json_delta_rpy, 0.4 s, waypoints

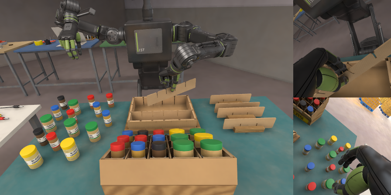R 366 -330 1118, 0 0 -100, 100 0 0, 44, tips 15 17 124, 23 76 126, 6 77 125, -10 40 66, -22 39 60. L 416 109 941, -2 -1 -100, 87 49 -2, 0, tips 15 -39 124, 24 -54 125, 6 -53 125, -10 -43 56, -22 -42 51. Base. Camera 1116 47 1317, -85 -7 -51, -4 100 -7

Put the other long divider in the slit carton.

{"right": {"position": {"x": 0.0, "y": -0.6, "z": -0.4}, "rotation": {"roll": 0.0, "pitch": -0.1, "yaw": 0.0}, "thumb": {"thumb_x": -0.2, "thumb_y": 0.5, "thumb_z": 0.3}, "index": {"index_x": 0.0, "index_y": -0.6, "index_z": 0.2}, "middle": {"middle_x": 0.0, "middle_y": 0.1, "middle_z": 0.0}, "ring": {"ring_x": -0.1, "ring_y": 0.1, "ring_z": -0.6}, "little": {"little_x": 0.2, "little_y": 0.0, "little_z": 0.1}}, "left": {"position": {"x": 2.7, "y": -56.7, "z": -15.0}, "rotation": {"roll": 0.0, "pitch": -0.2, "yaw": -25.4}, "thumb": {"thumb_x": 0.2, "thumb_y": -8.0, "thumb_z": -2.4}, "index": {"index_x": -0.9, "index_y": 4.2, "index_z": -0.9}, "middle": {"middle_x": -0.8, "middle_y": 4.5, "middle_z": -2.8}, "ring": {"ring_x": -0.2, "ring_y": 0.6, "ring_z": -0.2}, "little": {"little_x": 0.7, "little_y": 0.8, "little_z": 0.7}}, "base": {"forward": 0.1, "left": -0.1, "turn_left": 0.0}}
